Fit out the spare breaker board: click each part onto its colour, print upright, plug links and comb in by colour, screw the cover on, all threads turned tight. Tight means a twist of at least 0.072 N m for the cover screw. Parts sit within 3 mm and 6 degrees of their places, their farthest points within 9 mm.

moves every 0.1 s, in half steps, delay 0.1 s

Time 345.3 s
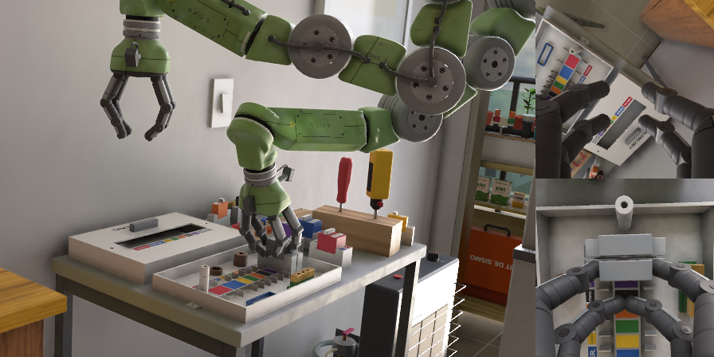C512 R509602580520594527580500440043t519472646i518531646m482507640r482492641e569534588 L449545547501600500400501504029t518523646i518478646m482478646r482522646e522504534

Rt500498500i500501500m500502500r500498500
Rt500490500i500508500m500516503r500484503
Rt500489500i500512500m500525505r500476504
Rt500492500i500508500m500525505r500476504
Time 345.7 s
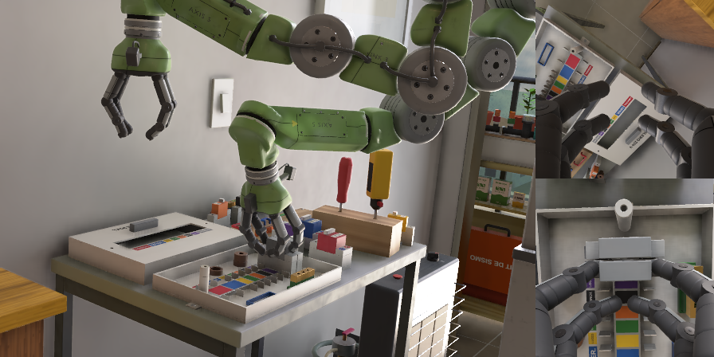C512 R509601580519594527580500440056t519464646i518537646m482518643r482481644e570534588 L449545547501600500400501504029t518523646i518478646m482478646r482522646e522504534

Rt500498500i500503500m500517503
R504500499t500501500i500498500m500509501r500491501
Ri500496500r500496501
Ri500497500r500497501
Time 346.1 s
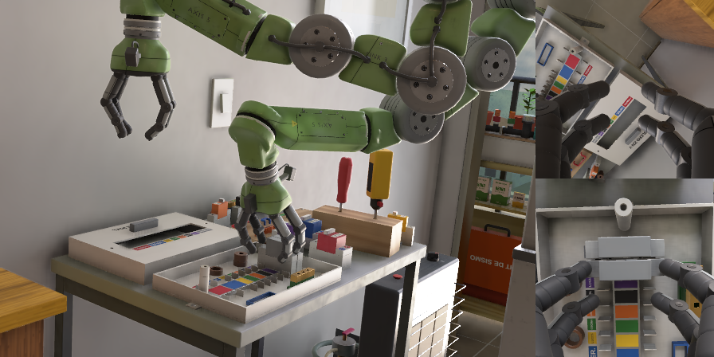C512 R509601580519594527580500440061t519462646i518539646m482535646r482465646e570534588 L449545547501600500400501504029t518523646i518478646m482478646r482522646e522504534

hold
R503496500t500497500i500502500m500504500r500496500
R503482500i500503500
R503466503m500504500
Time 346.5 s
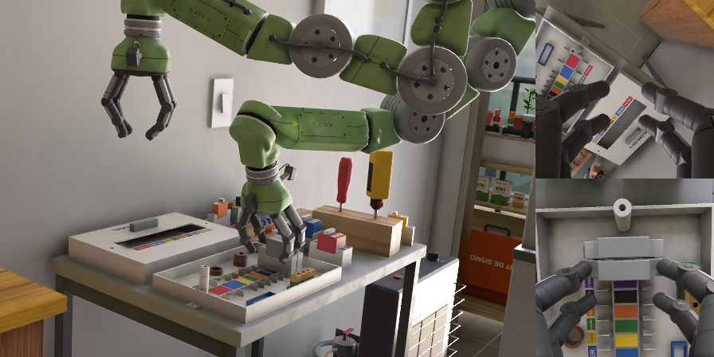C512 R509600579519594527580500440062t519461646i518539646m482538646r482461646e570534588 L449545547501600500400501504029t518523646i518478646m482478646r482522646e522504534

R505452514497502503500
R508446530494504505500
R514456557488506508500
R518472580484510512500
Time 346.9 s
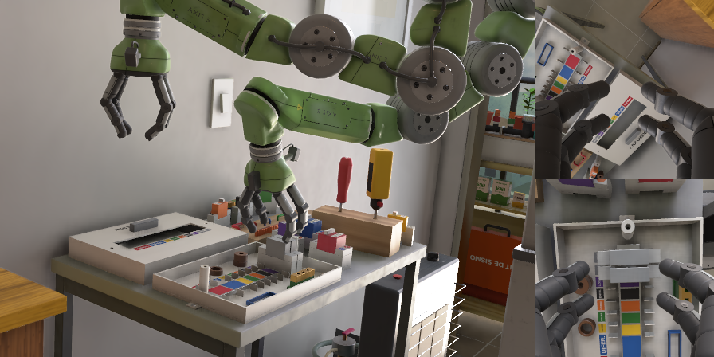C512 R510591584517596523579501439065t519460646i518540646m482540646r482460646e573535591 L449545547501600500400501504029t518523646i518478646m482478646r482522646e522504534

R520490597481512514500
R520500603479512516500
R519506596482512516500
R517508582486510515500
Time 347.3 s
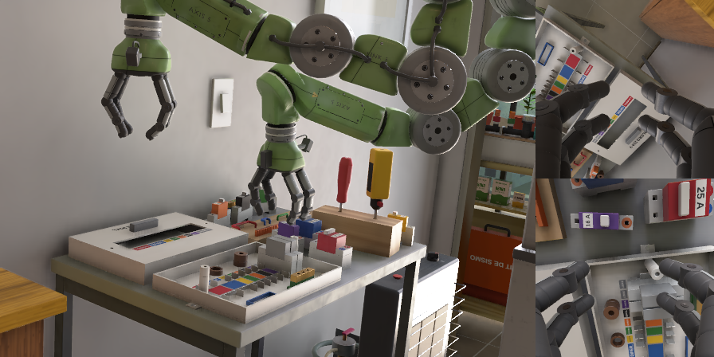C512 R514589606506600506573500432065t519460646i518540646m482540646r482460646e586543605 L449545547501600500400501504029t518523646i518478646m482478646r482522646e522504534

R512512556491508511500
R508512533494504505500
R505506514497502503500
R505502506
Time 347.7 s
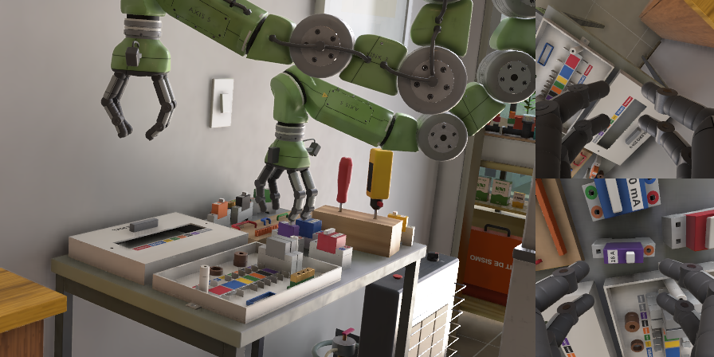C512 R515591614500600500570499429065t519460646i518540646m482540646r482460646e590545608 L449545547501600500400501504029t518523646i518478646m482478646r482522646e522504534

hold
hold
hold
R503516500t500506500i500494500m500494500r500506500
R503534500t500511500i500489500m500489500r500511500
